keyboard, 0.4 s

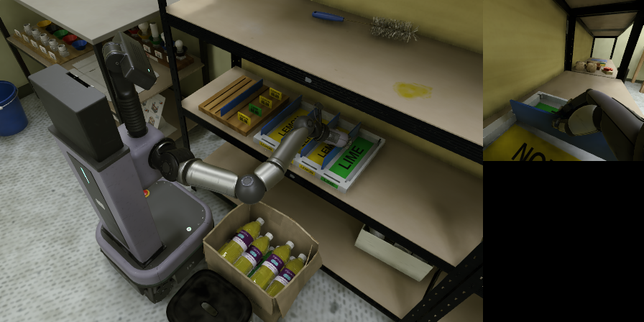R 373 860 894, 50 68 54, 79 -9 -61, 0, tips 12 33 105, 17 46 106, 3 45 106, -10 45 102. Base. Camera 1521, 0 74 67, 100 0 0

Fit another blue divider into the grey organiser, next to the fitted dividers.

> d1 r5 w3 i2 e1 l1 x1
